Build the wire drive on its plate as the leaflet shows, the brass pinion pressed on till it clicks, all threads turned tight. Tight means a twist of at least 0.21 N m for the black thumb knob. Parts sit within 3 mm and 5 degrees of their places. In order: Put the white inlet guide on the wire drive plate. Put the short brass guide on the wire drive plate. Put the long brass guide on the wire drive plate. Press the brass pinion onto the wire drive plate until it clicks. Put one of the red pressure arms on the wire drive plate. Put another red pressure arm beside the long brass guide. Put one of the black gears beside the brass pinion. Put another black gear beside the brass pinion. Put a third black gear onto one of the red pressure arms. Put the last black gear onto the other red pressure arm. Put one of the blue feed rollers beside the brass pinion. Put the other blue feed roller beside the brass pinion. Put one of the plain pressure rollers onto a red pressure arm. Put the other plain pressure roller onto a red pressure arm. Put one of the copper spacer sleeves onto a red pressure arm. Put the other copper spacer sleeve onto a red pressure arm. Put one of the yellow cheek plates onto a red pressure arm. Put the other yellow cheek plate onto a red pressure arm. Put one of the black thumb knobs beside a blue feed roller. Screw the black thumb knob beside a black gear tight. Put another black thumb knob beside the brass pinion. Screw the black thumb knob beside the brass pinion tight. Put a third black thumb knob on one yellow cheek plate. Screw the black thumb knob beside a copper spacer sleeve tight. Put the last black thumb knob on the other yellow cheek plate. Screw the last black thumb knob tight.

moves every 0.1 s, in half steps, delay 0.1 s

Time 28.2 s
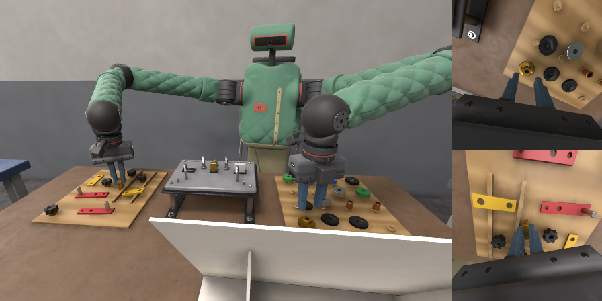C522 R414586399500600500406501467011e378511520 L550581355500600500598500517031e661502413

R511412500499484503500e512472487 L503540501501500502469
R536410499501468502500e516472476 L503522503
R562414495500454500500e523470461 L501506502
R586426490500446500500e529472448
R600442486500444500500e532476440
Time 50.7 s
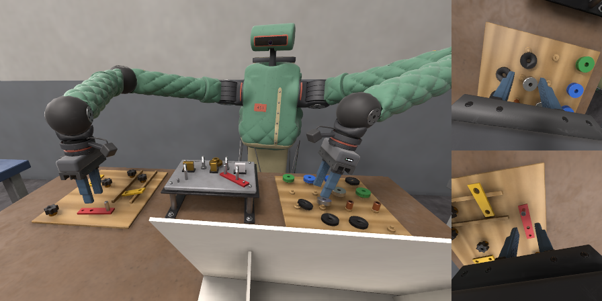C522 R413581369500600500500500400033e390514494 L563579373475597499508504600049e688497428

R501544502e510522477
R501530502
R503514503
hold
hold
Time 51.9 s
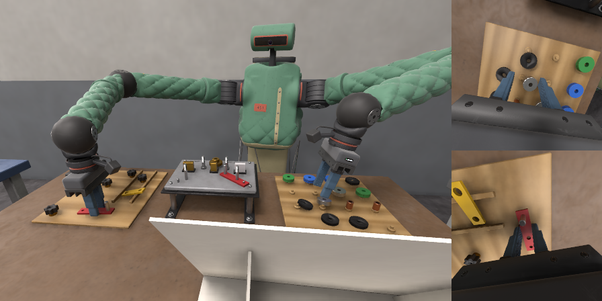C522 R413592369500600500500500400021e389518493 L563579373475597499508504600049e688497428

R503440501
R507416502500496500500e515472488
R516408507501490502500
R545408510501482502500
R575414516500474500500
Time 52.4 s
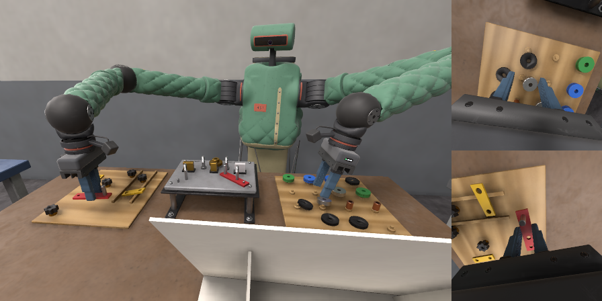C522 R415574370500600500505500400021e390510495 L563579373475597499508504600049e688497428

R596432520500470500500e521472481
R609442521500470500500e525472475 L498498501
R617456525500472500500e526482468 L480494504499500498500
R617466525502472499500e526486468 L464496506
R620474526501470497500e530486462 L465510505
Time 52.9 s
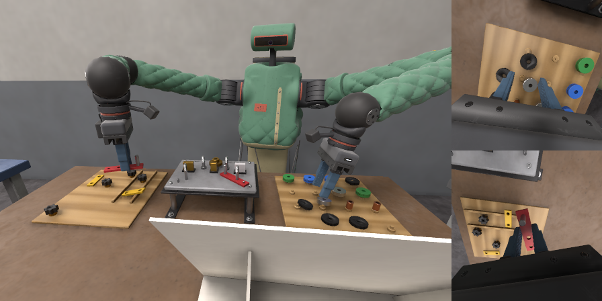C522 R442559375499600500531500405021e394502492 L560579373476597498508504600049e684495426

R620480526499470498500e533490459 L481528501
R617488525500472500500e533494459 L492538501
R609494521500474500500e534498456 L492536501
R579506516500480500500e528506461 L492532501
R546518512502488499500e519514471 L492530501498500501460
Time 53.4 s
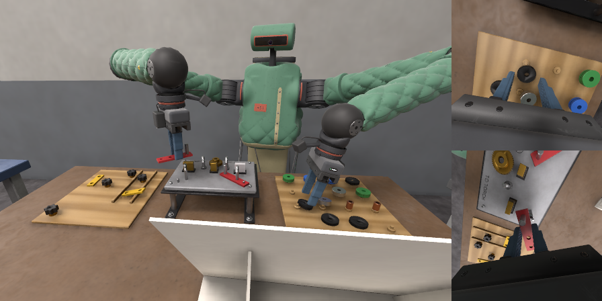C522 R470556380499600500553500415021e400499486 L556586373476597498508504600049e681498423

R518514508e512512480 L494516502498500501460
L497504503500500500460
L501496502500500500460
L501496502500500500490
L501496502500500500490
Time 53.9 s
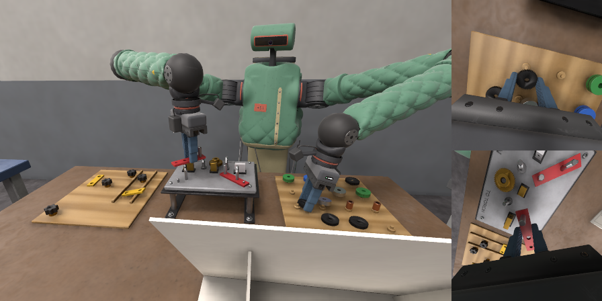C522 R476559381500600501558501418021e402499484 L555591373476597498508504600038e679499422

L501496502500500500490
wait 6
R499496503 L499496503
hold
R500496504 L499496503
hold
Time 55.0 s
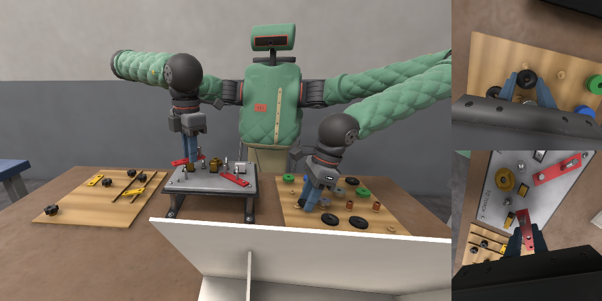C522 R476559382500600501558501418021e401499484 L555591373476597498508504600038e679499422

hold
hold
R501500502
R501502502
R501506502497498499500
R501508502
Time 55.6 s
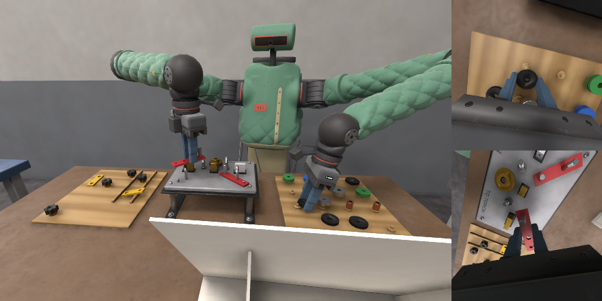C522 R476560382500600500558500418021e401500484 L554591373476597498508504600038e679499422

R499508503500500500500
R499508503
R501508504
R501508504
R499506503
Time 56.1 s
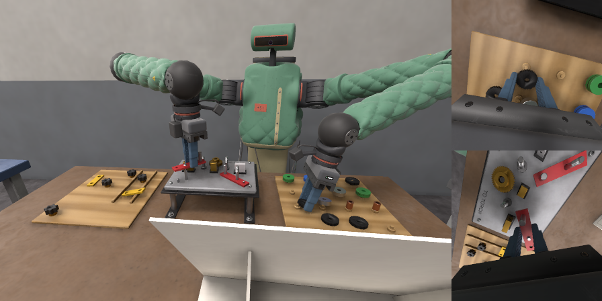C522 R476563382500600500558500419021e401501484 L555591373476597498508504600038e679499422

R499508503
R499508503
R499508503
R499510503
R499514503
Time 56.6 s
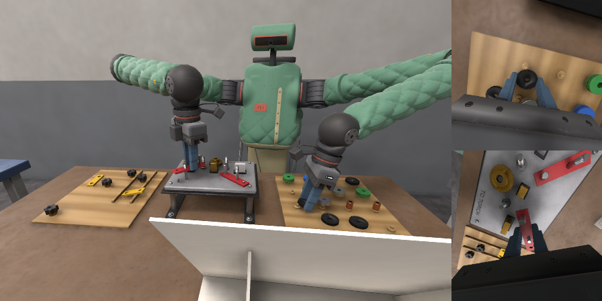C522 R476565382500600499558500419021e400503484 L555591373476597498508504600038e679499422

R499518503
R499490503
hold
R500484504498500501500
hold
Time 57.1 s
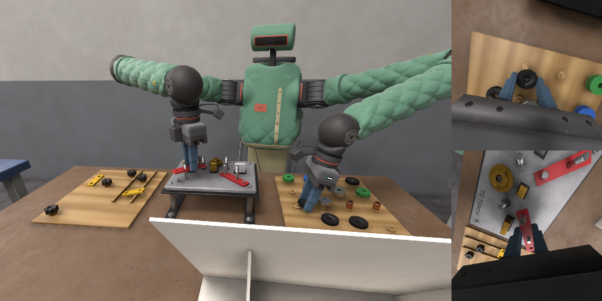C522 R476566381500600500558500419021e400503484 L555591373476597498508504600038e679499422

hold
hold
R501496502503502497500
R501494502506502493500
R501496502504500494500
R501502502
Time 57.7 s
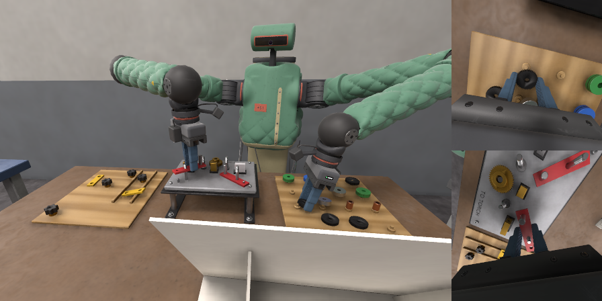C522 R476565381502600502558500418021e400504483 L554591373476597498508504600038e679499422

R501506502
R501506502
R499506503
R499508503
R501508502
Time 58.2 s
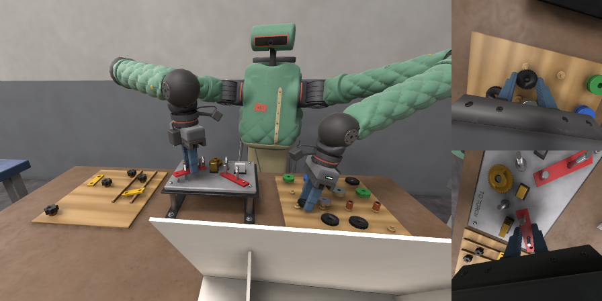C522 R476568381504600502558500419021e400506483 L554591373476597498508504600038e679499422

R501508502
R501508502
R500508504
R500508504e506508489
R501508502e509506486
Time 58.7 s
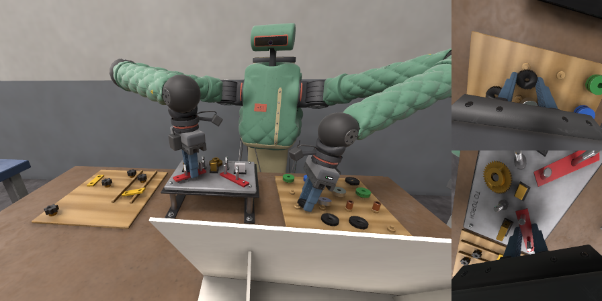C522 R476571381503600502558500419021e400507483 L554591373476597498508504600038e679499422

R501506502502500499500
hold
hold
R499500503498500501510
R499500503498500501507
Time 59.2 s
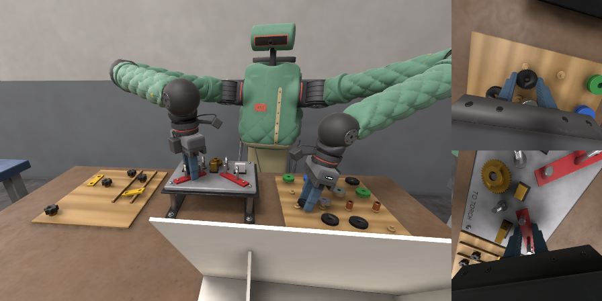C522 R476573381504600503558500419021e400507483 L554591373476597498508504600038e679499422

hold
hold
R501496502
R501478502 L501478502
R501450502500500500504 L501452502
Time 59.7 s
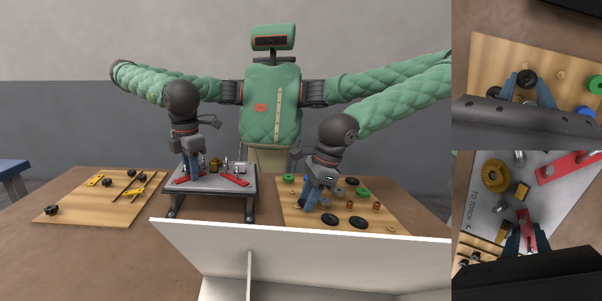C522 R476573382504600503558500419028e400507483 L554591373476597498508504600038e679499422

R495428504500504500500e511478496 L498426505499500498500
R487422510500512500500e508472503 L490412508
R457440517500530500500e489482521 L467414513500500496500
R420468527502552499500e469498542 L435418521501500491500
R396494535502566499500e457510556 L410436529502500488500
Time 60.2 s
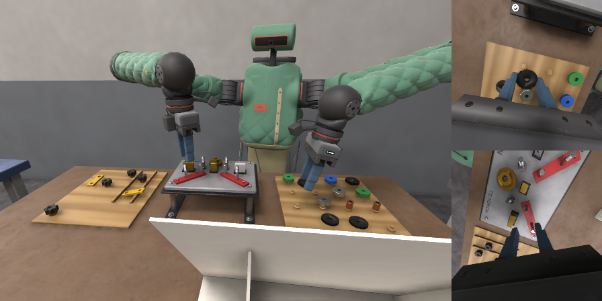C522 R472557383504600502548500412032e398501488 L551573374477597498508504600038e677491424

R380502539502576499500e453512566 L393446534502500488500
R381504541501578502500e457510566 L389456535501500491500
R385506541501578502500e462514562 L392464536499500492500
R383508542503580501500e464518561 L392472538499500492500
R385510541503578503500e469518557 L392474536501500491500
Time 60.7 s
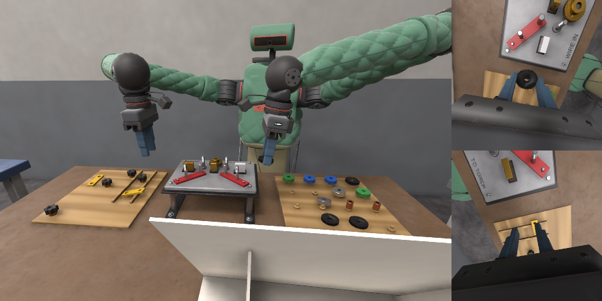C522 R438558394505600500475501403032e383503512 L521559383488599499508502600038e644477419

R385516541503578503500e472522554 L390482537501500491500e365488489
R386520538501576504500e475522551 L390488537501500491500e366494493
R386524538501578504500e478524547 L395492535499500492500e369502496
R389530540501578504500e481526544 L402498534499500492500e374510498
R399538538501574504500e483526534 L430510525500500496500e404518497
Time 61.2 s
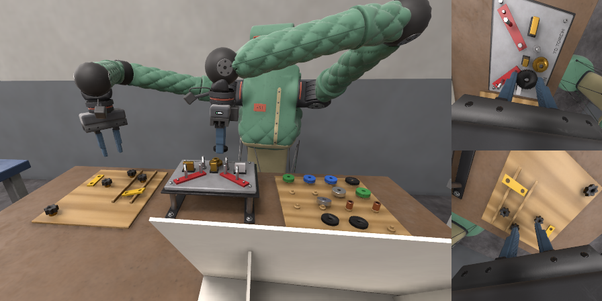C522 R409564403503600499420502440032e376508527 L494556392497600500508500600038e617473419

R407546532501572504500e487526527 L461522515501500497500
R434550524501560504500e492524512 L487520505500500500500
R461548515501546504500
R486532508501526502500
hold
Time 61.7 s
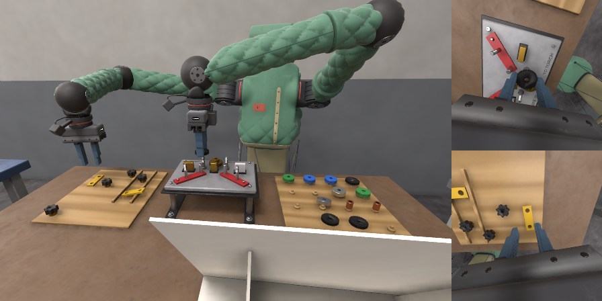C522 R388578411500600500400500497032e372514537 L483560395499600500509500600038e605475419

hold
R501496504500500500500
hold
R503496501
hold
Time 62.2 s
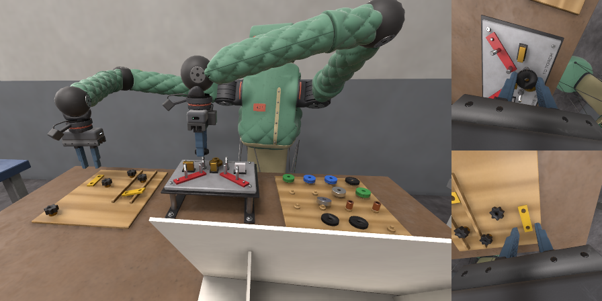C522 R387579411500600500400500499032e372515537 L482560395499600500509500600038e605475419

R506494498 L506498500
R506494498
hold
R503496503
hold
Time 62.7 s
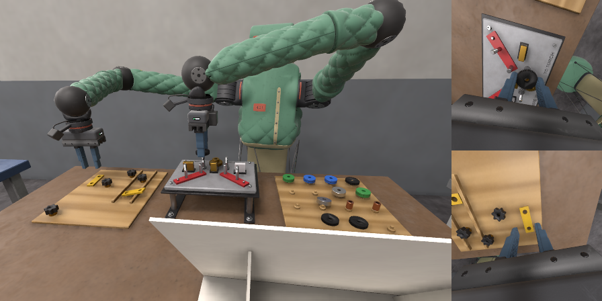C522 R388579410500600500400500499032e372514537 L483561395499600500509500600038e605475419

hold
L503500503
L503504503
L503508501
L503508501
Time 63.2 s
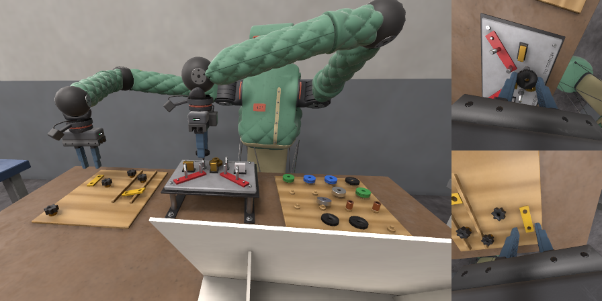C522 R388579410500600500400500499032e372514537 L483561395499600500509500600038e605475419

L503508503
L503508503
L503510501
L503508501
L503508501
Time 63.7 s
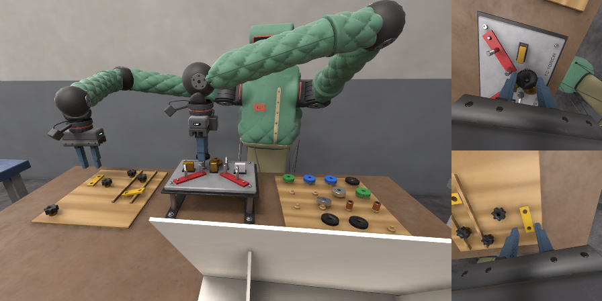C522 R388579410500600500400500499032e372514537 L483564395500600500509500600038e605476418

L503508503
L503508503
L503506501
L503506501
L503508501
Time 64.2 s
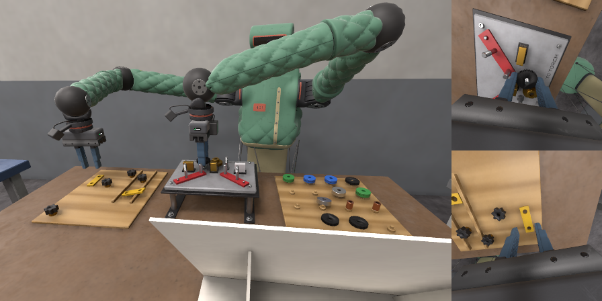C522 R388579410500600500400500499032e372514537 L483568395499600500509500600038e605478417

R503496501 L503510501
L503508501
L503508501
L503506501
hold
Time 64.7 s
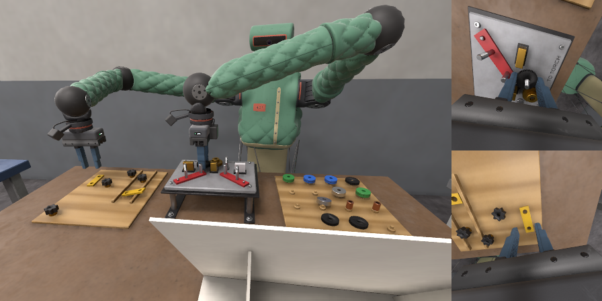C522 R388579410500600500400500499032e372514537 L483571395500600500509500600038e604480416

hold
L503498501500500500510
L503498501500500500507
hold
hold
L503494503
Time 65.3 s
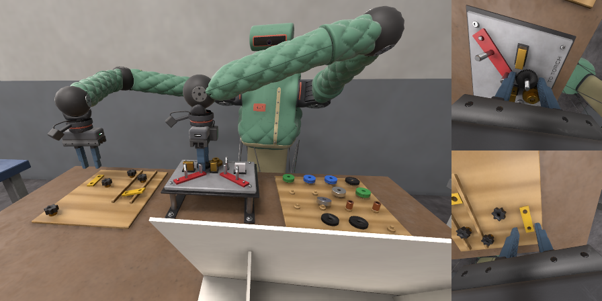C522 R388579410500600500400500499032e372514536 L483571395500600500509500600045e604480416

L503474503
L503448501500500500504
L512432497
L526432494e514484507
L555452482e537490502
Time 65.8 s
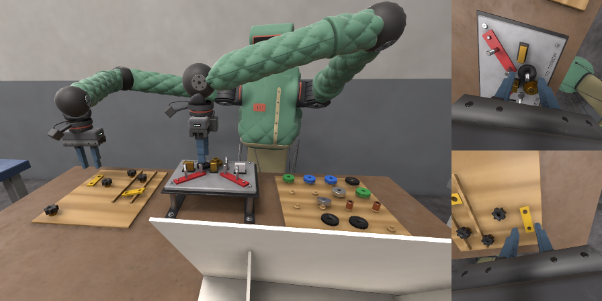C522 R388579410500600500400500499032e372514537 L485561395500600500509500600049e608475418

L584476469e562502495
L606492458e578512491
L614500455e583516493
L616504456500500500500e584520495
L617504458e585522497
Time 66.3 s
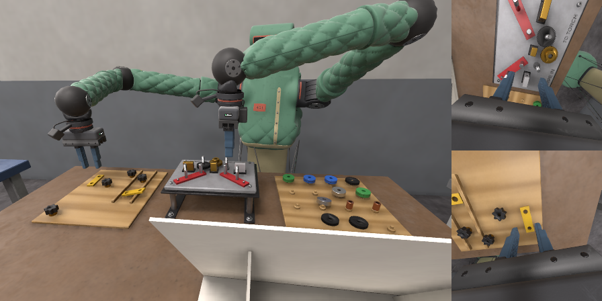C522 R388579410500600500400500499032e372515537 L509557385499600500509500600049e633474419

L616506456e582522500
L618510456e578526501
L618512456e579530503
L616514456e573530506
L616518456e569532507
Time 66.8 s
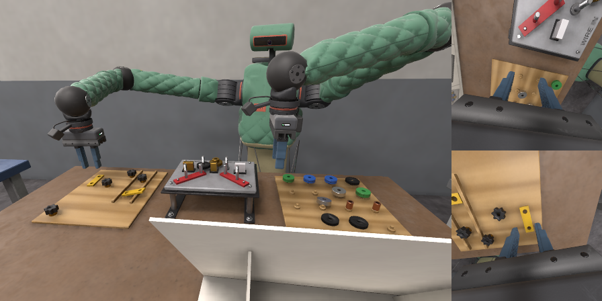C522 R388579410500600500400500499032e372515537 L540560373499600500509500600049e658479421

L616520456e568534508
L614526457e563536507
L611532459e557536508
L605542461
L594548465
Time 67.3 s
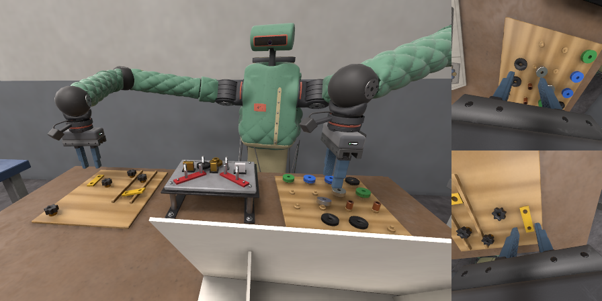C522 R388579410500600500400500499032e372515537 L570568361499600500509500600049e679487426

L566548476
L538544487
L516528496
L506512500
hold
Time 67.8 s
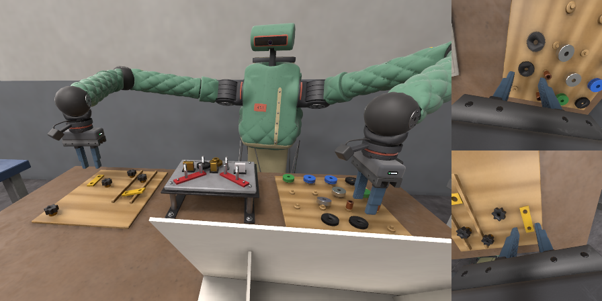C522 R388579410500600500400500499032e372515537 L582579356499600500509500600049e684494427

hold
hold
hold
L501498502
hold
hold
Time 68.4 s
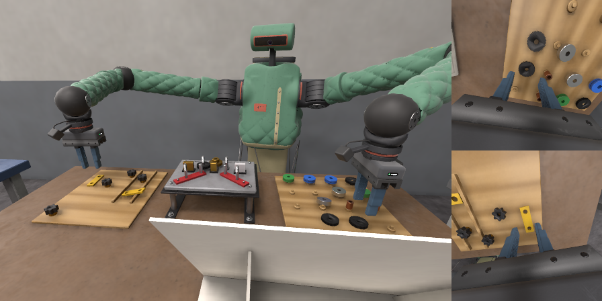C522 R388579410500600500400500499032e372515537 L582579356499600500509500600049e684494427

hold
L501512502e482506488
L501530502e481512484
L501542502
L503546501
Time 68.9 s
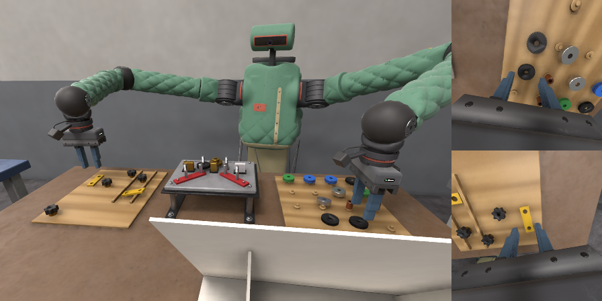C522 R388579410500600500400500499032e372515537 L582584356500600500509500600049e683494426

L503540501
L503528503
L501512504
hold
hold
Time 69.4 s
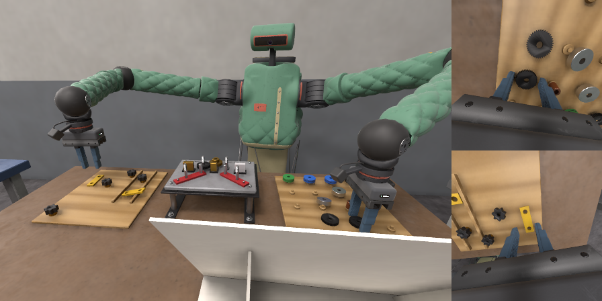C522 R388579410500600500400500499032e372515537 L582592356500600500509500600049e683498424

L503496501500500500460
L503498501500500500460
L503498501500500500460
hold
L503498501500500500490
L503498501500500500490
L503498501500500500490
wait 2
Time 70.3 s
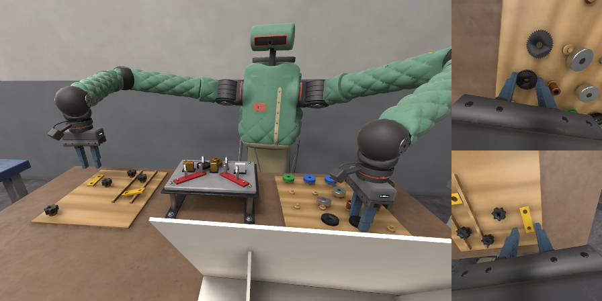C522 R388579410500600500400500499032e372515537 L582592356500600500509500600038e683498424

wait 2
L503470501
L501442502e490480502
L498420505e490470506
L488414509e484470504
L461416520e468470495
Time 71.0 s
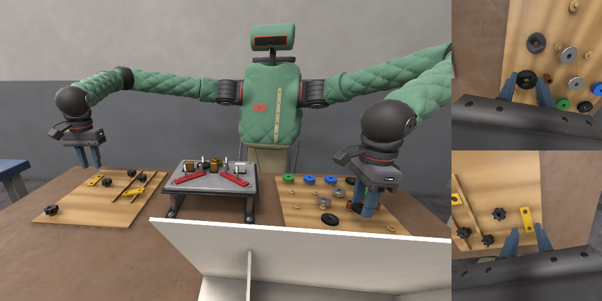C522 R388579411500600500400500499032e372515537 L581577357500600500509500600038e683492427

L433426533e447466486
L412440543e434466481
L401452548e427472477
L397460549e420476476
L394466553e413476476
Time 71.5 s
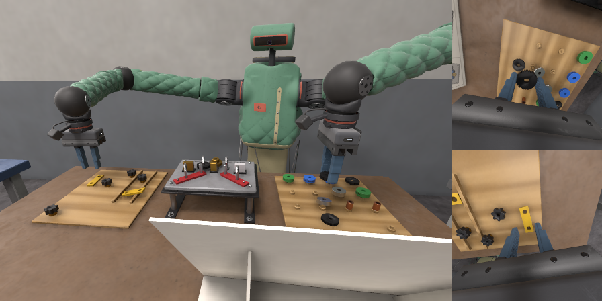C522 R387579410500600500400500499032e372515537 L560563366500600500509500600038e672483425

L393472555e409480478
L392476553e405484477
L392480553e401488479
L394484553e400490481
L394490553e396494483
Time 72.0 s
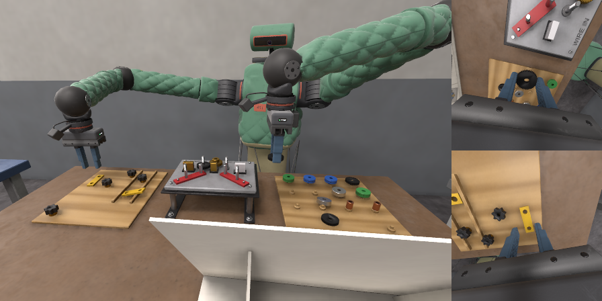C522 R388579410500600500400500499032e372515537 L527557382500600500509500600038e645475421

L396490552e395496485
L398494551e396500487
L410502544e405508488
L441516530e431516489
L470524516
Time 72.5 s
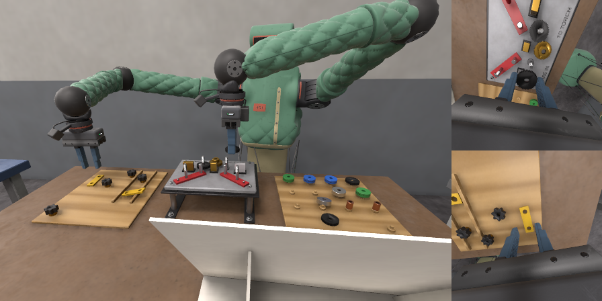C522 R388579410500600500400500499032e372515537 L503557393500600500509500600038e626472419

L492516507
hold
hold
hold
L501498502
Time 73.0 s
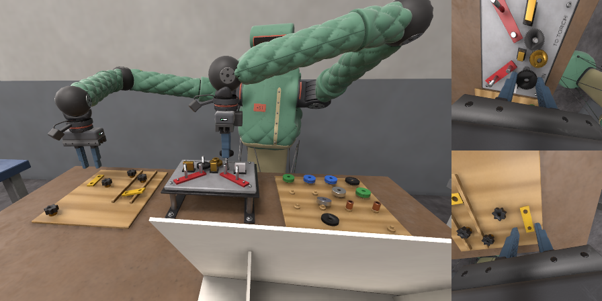C522 R388579410500600500400500499032e372515537 L500561394500600500509500600038e622473419

L503502501
L503506501
L503506501
L503508501498500501500
L503508501
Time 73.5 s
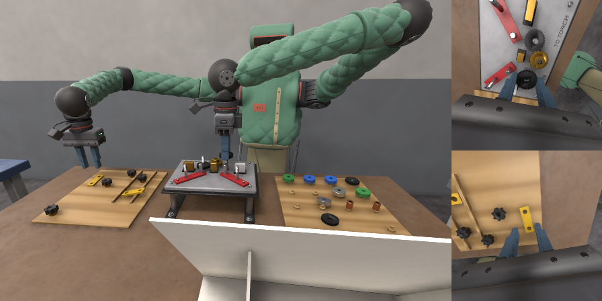C522 R388579410500600500400500499032e372515537 L500563394500600500509500600038e621474418

L503508501
L503508501
L503508501
L503508503
L503506503
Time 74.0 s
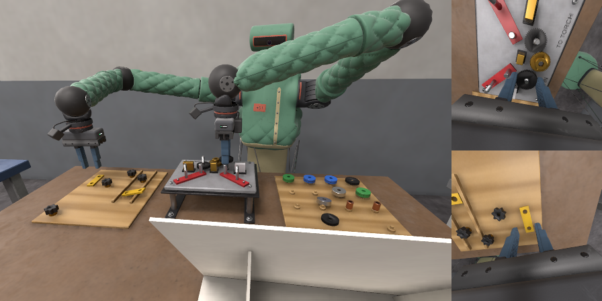C522 R388579410500600500400500499032e372515537 L500566394500600500509500600038e621476417

L503506501
L503508501
L503510501
L503510501
L503508501
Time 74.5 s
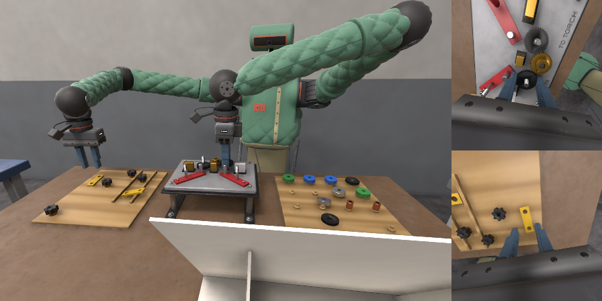C522 R388579410500600500400500499032e372515537 L500569394500600500509500600038e621477417

L503508503
L503508503
L503504501
hold
hold
